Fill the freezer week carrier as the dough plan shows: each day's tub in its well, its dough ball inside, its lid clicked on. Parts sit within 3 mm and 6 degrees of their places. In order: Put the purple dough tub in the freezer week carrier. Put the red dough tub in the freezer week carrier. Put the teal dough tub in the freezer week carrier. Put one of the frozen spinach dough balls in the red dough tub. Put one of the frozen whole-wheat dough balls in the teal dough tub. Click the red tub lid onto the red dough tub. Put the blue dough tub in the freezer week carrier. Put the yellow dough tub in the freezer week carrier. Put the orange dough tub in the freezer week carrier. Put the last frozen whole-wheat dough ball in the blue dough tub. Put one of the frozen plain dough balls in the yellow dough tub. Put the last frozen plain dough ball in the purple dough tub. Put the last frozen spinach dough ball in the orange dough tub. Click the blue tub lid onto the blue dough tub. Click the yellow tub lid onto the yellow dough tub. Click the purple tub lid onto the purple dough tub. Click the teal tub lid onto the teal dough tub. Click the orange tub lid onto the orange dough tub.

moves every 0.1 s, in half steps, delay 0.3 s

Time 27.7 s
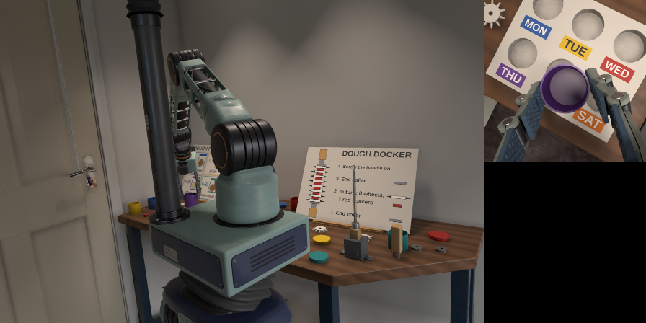C510 R438586585499593537600500503054e462472491

B499527500
B499523500
B499519500
B500516500
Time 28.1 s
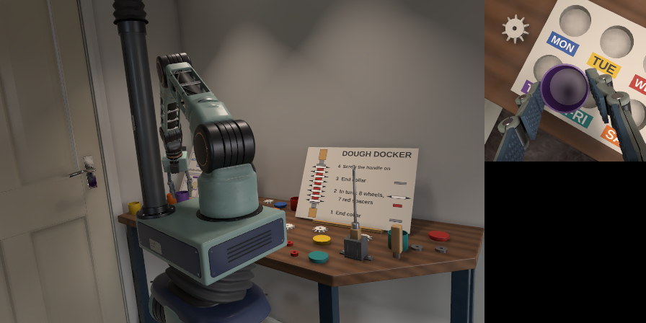C510 R428586594499593537600500503054e452472500

B500512500
B500508500
hold
hold
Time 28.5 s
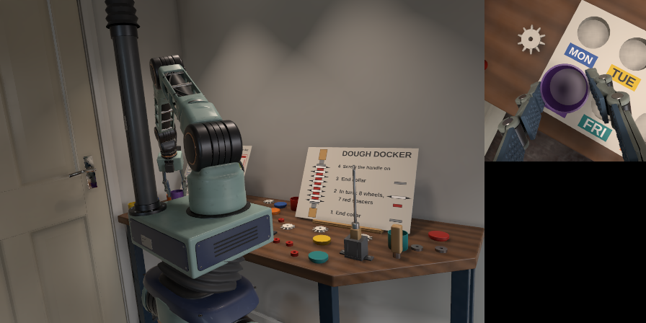C510 R423586600499593537600500503054e448472505

hold
hold
hold
R500522500
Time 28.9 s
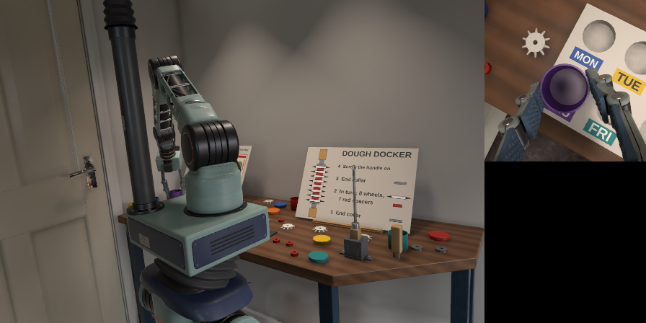C510 R422586601499593537600500503054e447472506

R500544498
R500552500
R500546500
R500536500
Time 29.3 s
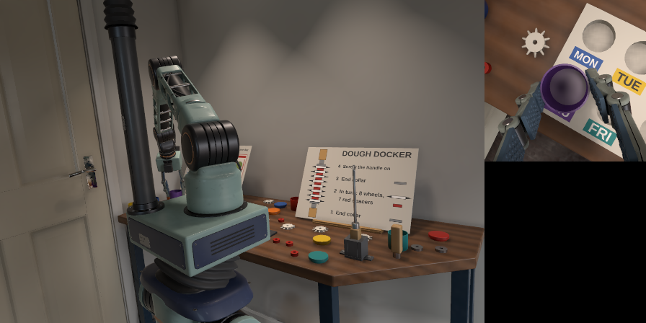C510 R422588601499593537600500503054e447473507

R500528500
R500524500
R500522500
R500516500
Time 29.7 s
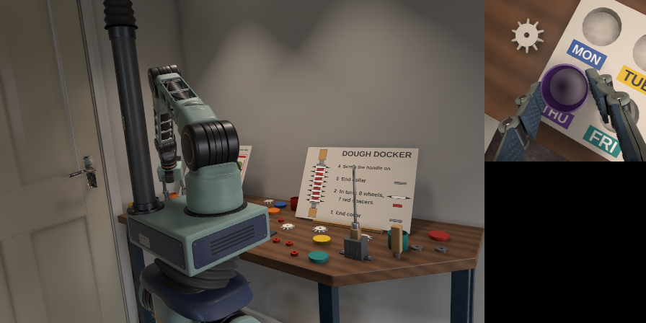C510 R422599601499593537600500503054e445480510

R500512500500500500513
hold
hold
hold
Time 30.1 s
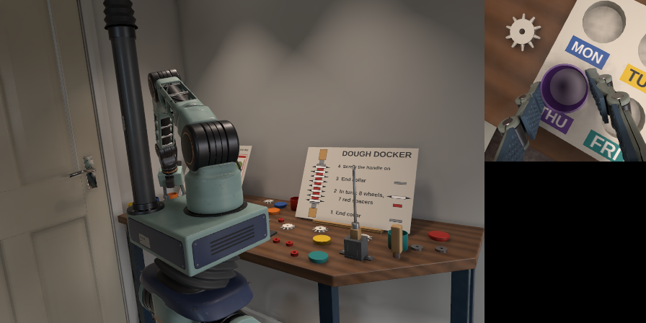C510 R422603601499593537600500503054e444482511

hold
hold
R499486494
R503470486500502500505
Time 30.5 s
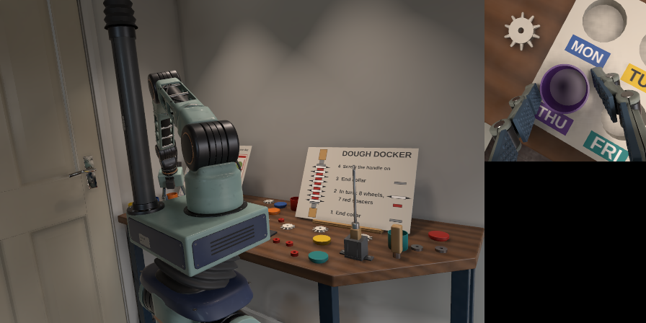C510 R422603601499593537600500503067e444482511

R522454482500512500500
R545448481500524500500
R573462485500532500500
R596480492500536500500
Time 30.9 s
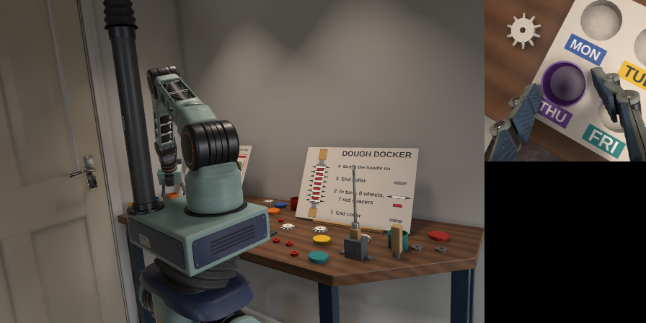C510 R423599599499593537600500501070e444479509

R606496501498538500500
R608500503498538500500
R606502503498538500500
R606502503500536500500
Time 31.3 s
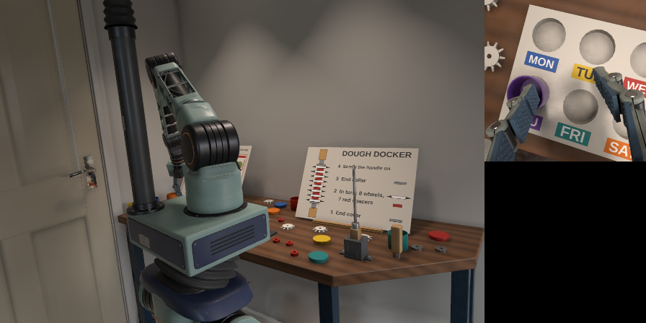C510 R440592597508593537597501477072e446471505

R606502503500536498500
R608502503500538498500
R605502505500538500500
R603502504500536500500
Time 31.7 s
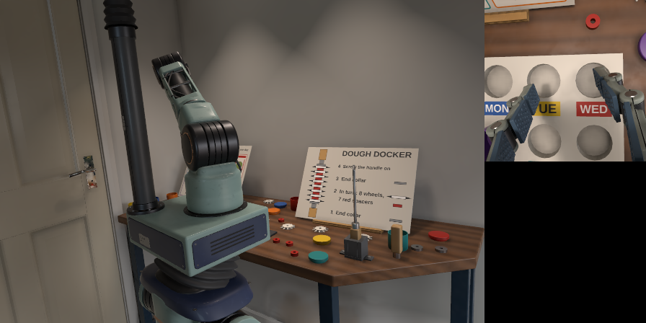C510 R463592598518593533587501451072e450471507

R606502503500536498500
R608502503500538498500
R604502502500538500500
R606504501500538500500
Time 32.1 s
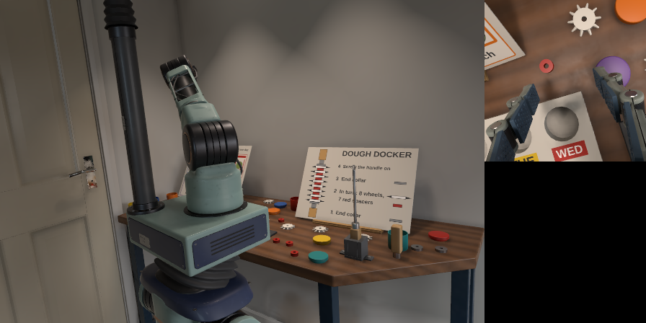C510 R490593599528593525567500426072e457475512

R608502501500538500500
R604502502500536500500
R606502503500536498500
R604504502500536498500
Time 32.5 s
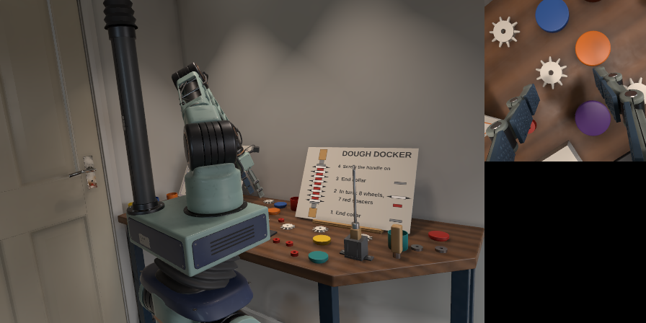C510 R510593599533593517546500411072e463479516

R600506503500534500500
R589510503500532500500
R567512500500524498500
R541512499502514498500
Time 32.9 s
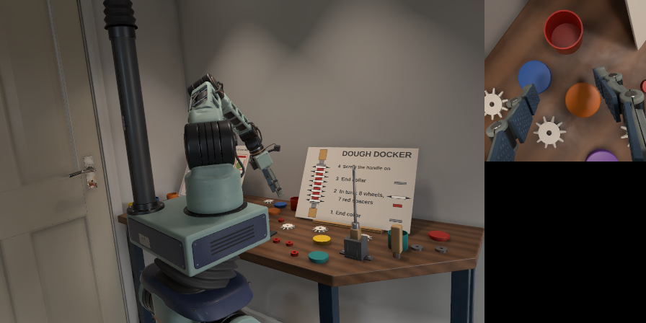C510 R533594600537593507519500402072e474488522

R518506500502506500500
R506502501500502500500
hold
hold
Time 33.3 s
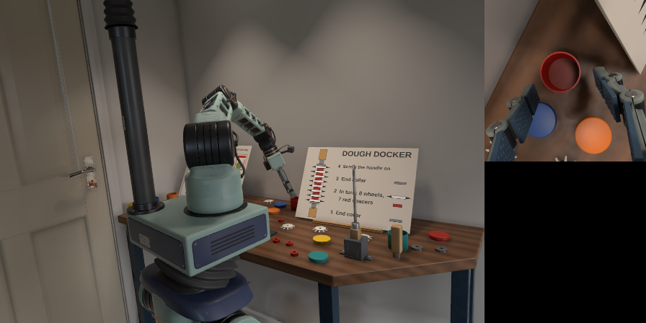C510 R545596600537593501504500400072e484498526

R509516504
R519532506
R521540505
R516534503502500500477
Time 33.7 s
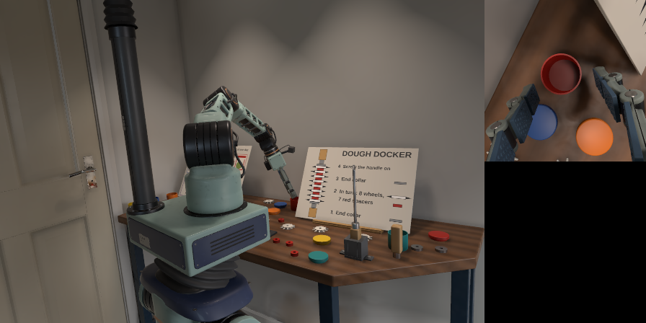C510 R546597600537593501503500400072e484499526

R510522502
R504510501
R500502500
hold
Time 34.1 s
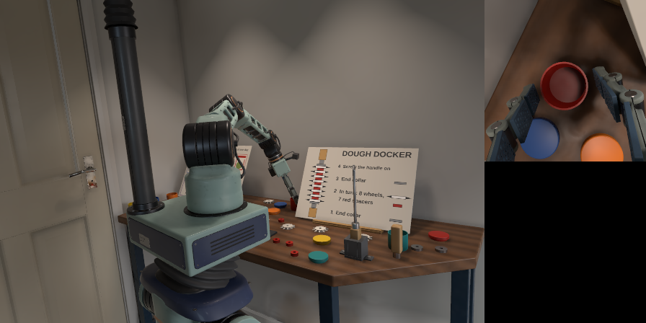C510 R550604601537593501503500400069e488505527

hold
R500500500500500500493
R500500500500500500504
hold
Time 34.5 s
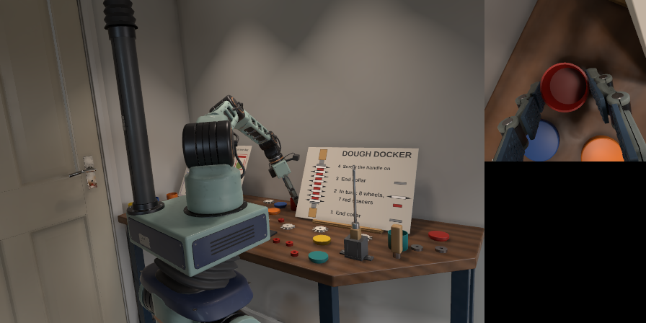C510 R550605601537593501503500400054e489506527

hold
R500486500
R498470500500498500500
R488446499500490500500
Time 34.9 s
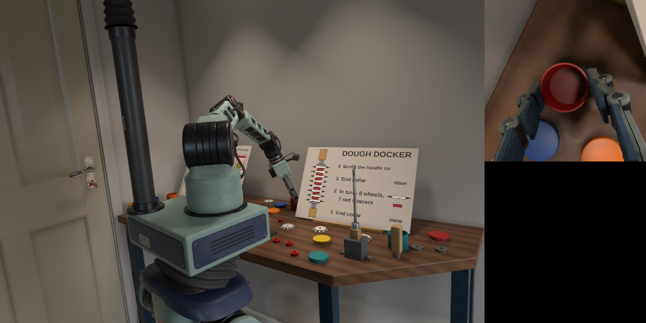C510 R550605601537593501503500400054e489506527

R474432498498482500500
R446432496498476500500
R422448493498472500500
R406466492500472498500
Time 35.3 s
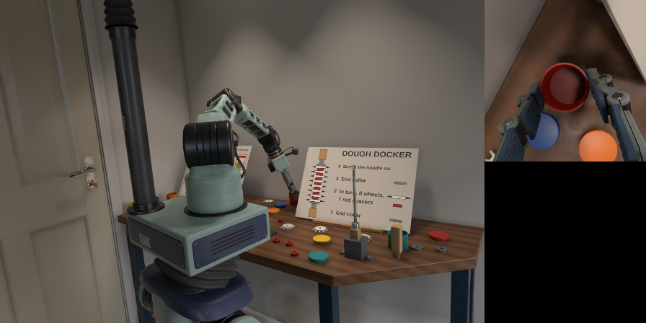C510 R547595601537593504511501401054e486496525

R400480490500472500500
R398490490498472500500
R398494490498472500500
R398498490498472500500e449470472
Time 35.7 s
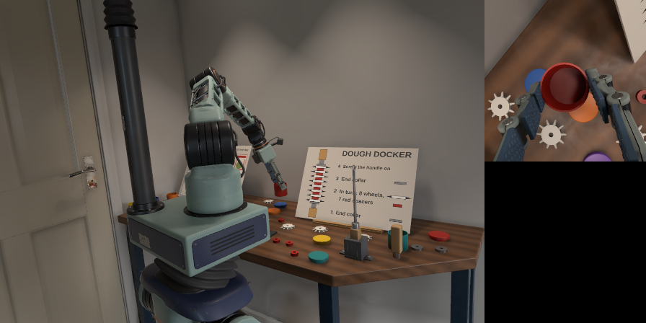C510 R528586599536592513532501405054e473480519

R395498491500472502500e451474473
R395500491500472502500
R398500490498472502500
R398500490498472500500
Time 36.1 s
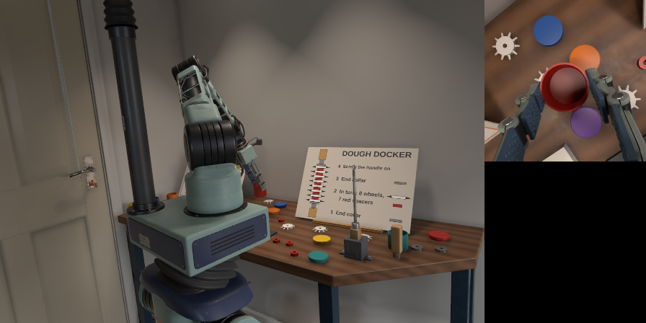C510 R508586597533592519549500413054e464475514

R397500492500472500500
R404504491500474500500
R416508492500476502500
R440512495500482502500
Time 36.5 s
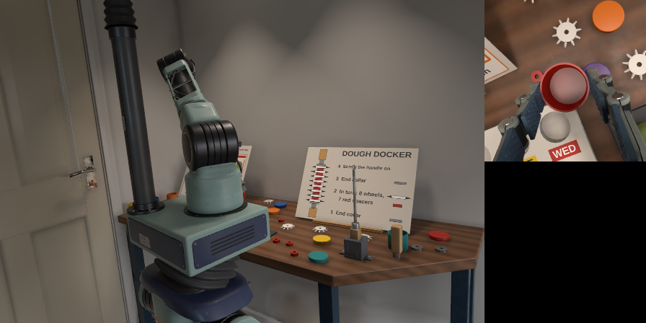C510 R486585595528593525567500426054e455470508

R464510498500490500500
R482508498500494500500
R494502499
hold
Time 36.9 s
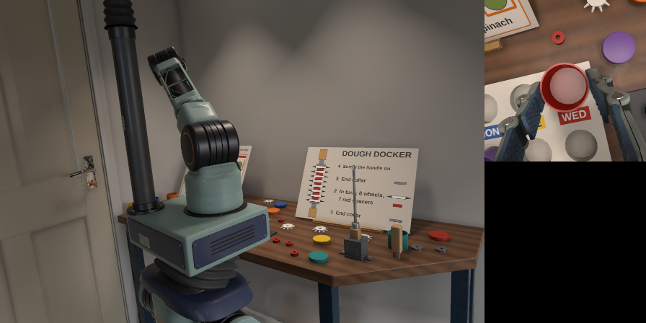C510 R470587593524593529578500437054e449468504

hold
R500516498
R500532498
R502542498
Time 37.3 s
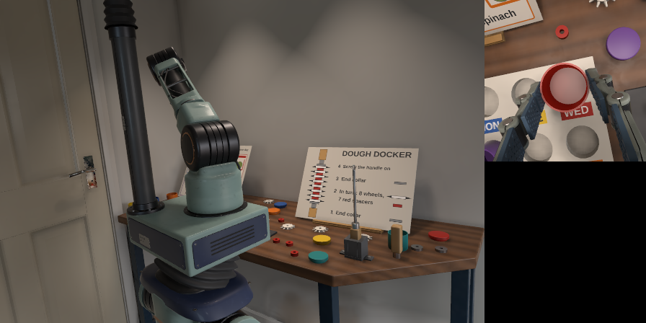C510 R468588593523593530579500438054e448468504

R500540500
R500536500
R500528500
R500524500
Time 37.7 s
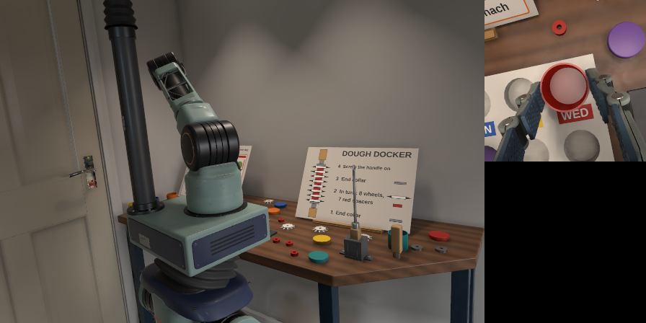C510 R468595593523593530579500438054e447471506

R498520500
R498518500
R500512500500500500513
R500506500
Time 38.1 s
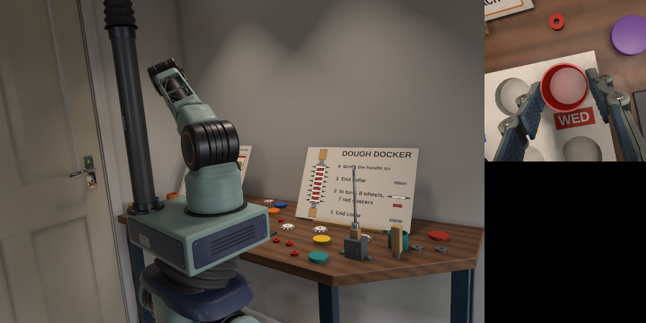C510 R468601593523593530579500438054e446476509

hold
hold
hold
hold
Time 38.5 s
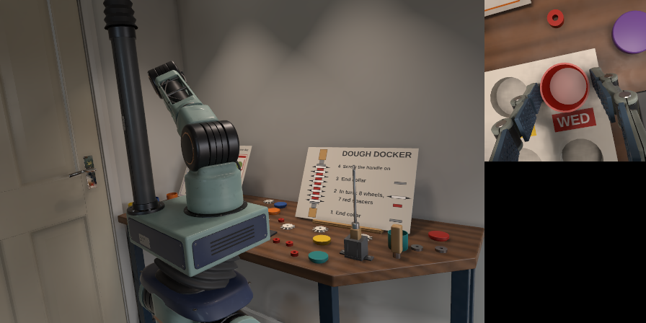C510 R468603593523593530579500438067e446477509

R497484495
R497466487500500502505
R510450474495498505500
R531448460490494506500
R564462449486494509500
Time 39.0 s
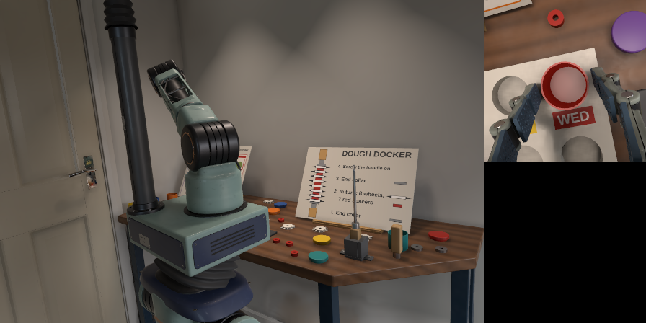C510 R468601592523593530579500438067e446476509

R586484445483494511500
R597498448485492511500
R602502447486492509500
R602500447486494509500
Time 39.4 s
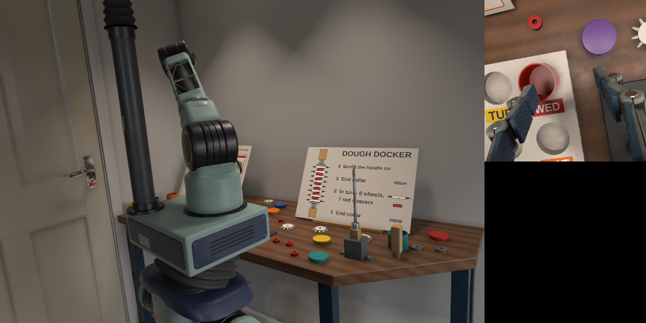C510 R477592583517596523581500441072e456464504

R599502448486494509500
R599502448486494509500
R598502446486494507500
R597502448489494506500
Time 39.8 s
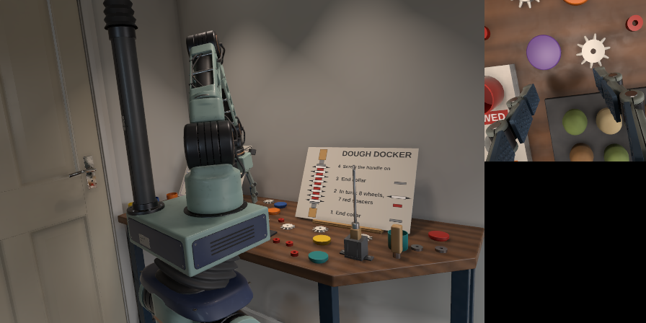C510 R499592571509599514584500446072e478459503

R598502446489494506500
R597502448490494506500
R600502446491496504500
R597502448491496504500
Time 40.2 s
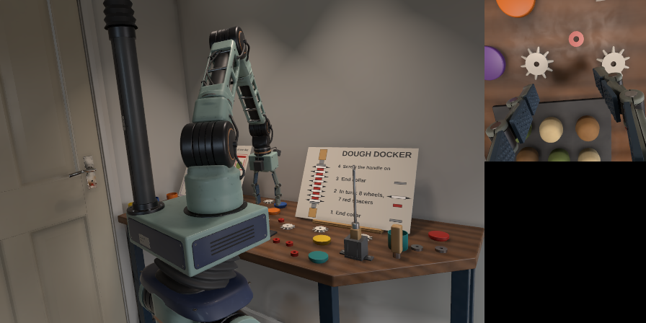C510 R523592558502600504587500451072e499458500

R597502448493496503500
R598502446494496501500
R598500446496498501500
R598500444496498501500
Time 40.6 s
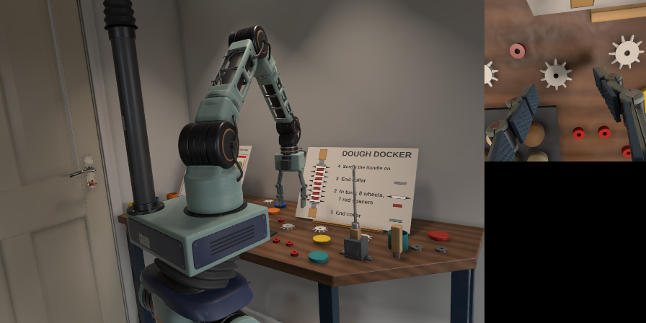C510 R542593548499600499589501454072e509459498

R598502444
R594502445e543514481
R594500443
R595500441
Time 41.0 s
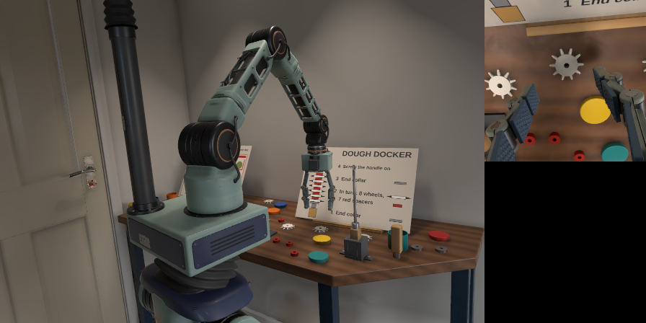C510 R564593536497600496590500456072e522462493

R595500439
R590500436
R587500431502502498500
R579500421505502497500
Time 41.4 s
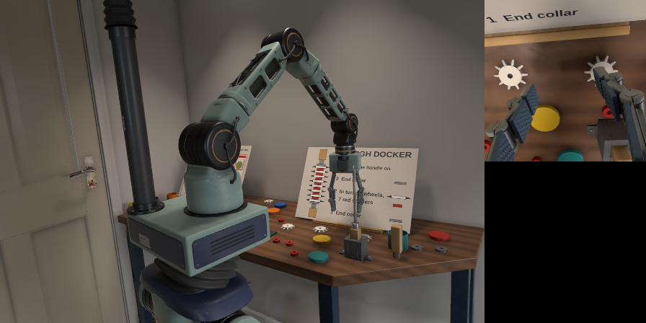C510 R585593524497600496590500456072e532465488

R565502416505502497500
R550504411503502497500
R536508412503504497500
R520514435
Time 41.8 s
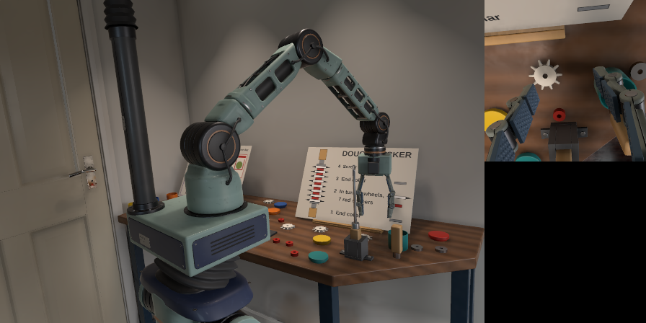C510 R603593508498600498589501455072e542468479

R513518460500502498500
R506514483
hold
hold
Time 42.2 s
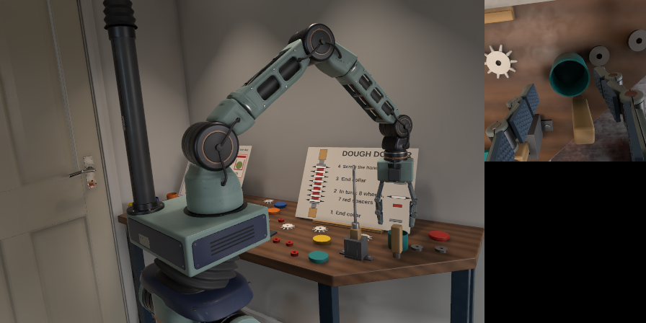C510 R610595492499600500588501453072e547468469

hold
R499518504
R501536506
R501544506
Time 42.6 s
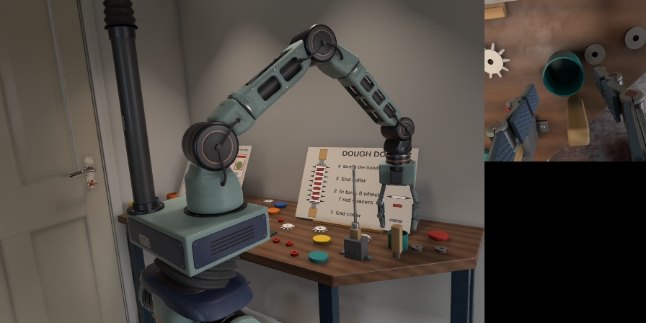C510 R610596490500600500588500453072e548468468

R501538504500500498477
R498524502
R500512500
hold
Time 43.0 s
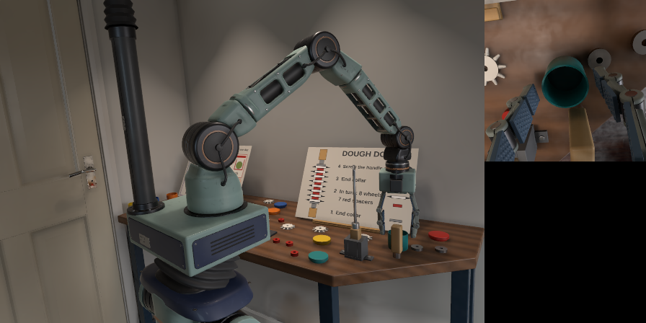C510 R610604492500600500588500453072e550472470

hold
hold
R498502500500500500494
hold
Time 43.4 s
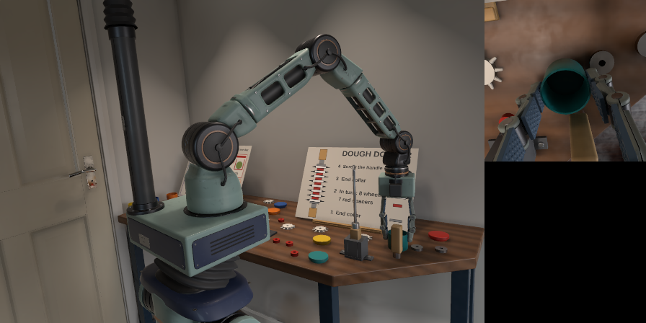C510 R610606492500600500588499453054e551474470

hold
R500484500
R500464500
R498434502500498500500
R490412506
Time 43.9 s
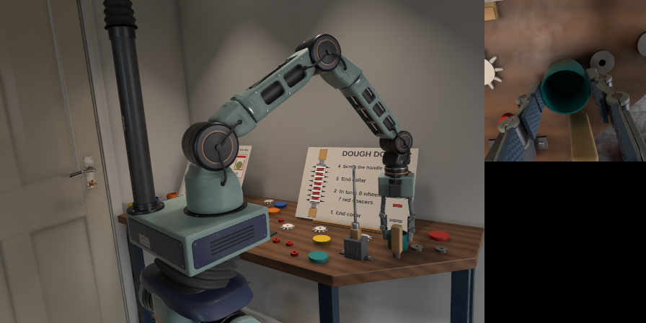C510 R610606492500600500588500453054e551474470

R477402513500498502500
R460404522500498502500
R444418533500498502500
R429432542500498502500
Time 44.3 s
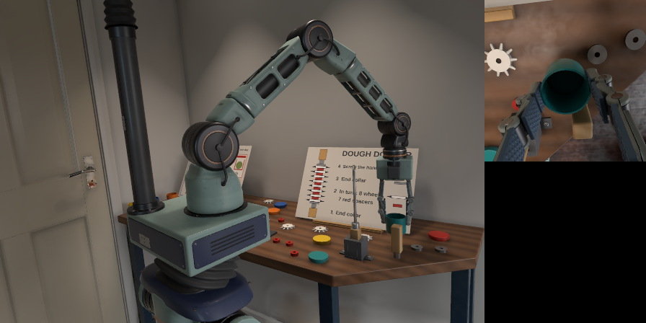C510 R608587493501600500589499454054e543462468

R416450549500496502500
R409468552
R406482553500498502500
R404490557500498502500
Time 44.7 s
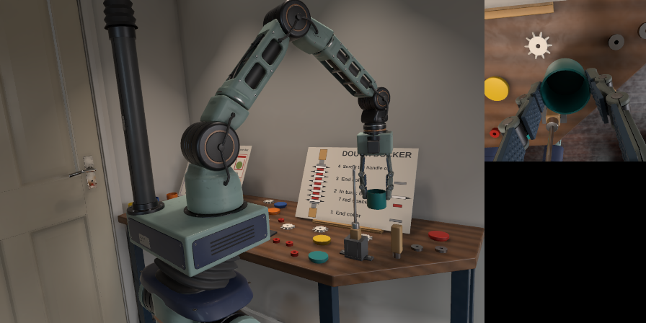C510 R595573500501600500589499455054e533453468

R404492557
R404494557502496500500
R404494555
R406494553500498502500
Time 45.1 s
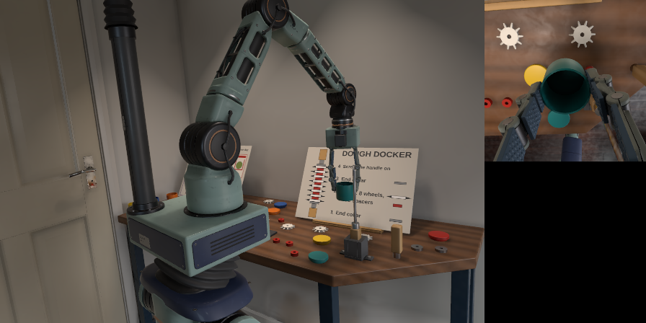C510 R574569512500600500590500457054e520446469

R404494557500498502500
R404496557500496502500
R402498554
R404502555
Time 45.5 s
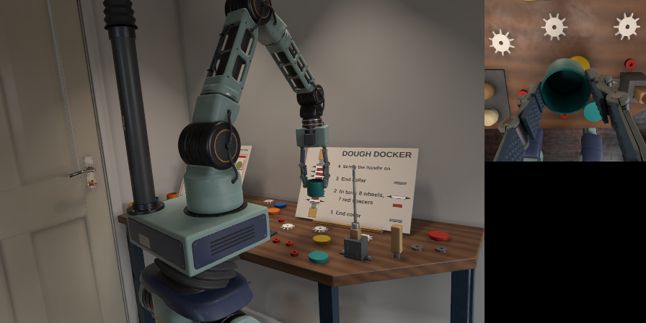C510 R554568523501600500591499459054e510442471

R406504555502498500500
R404506555502496500500
R404510555e466508532
R404512555500498502500
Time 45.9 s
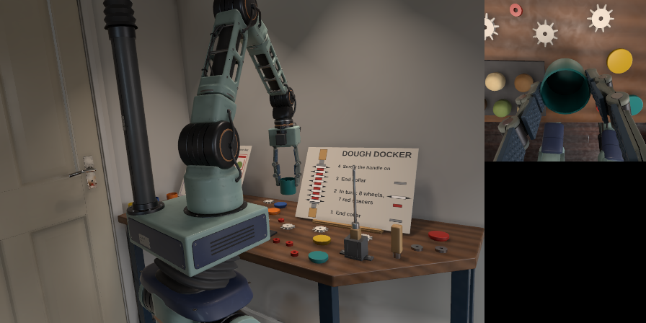C510 R530568537501600500592499460054e501441476

R404514555500496502500
R404516555
R404518555502498500500
R406520553502498500500
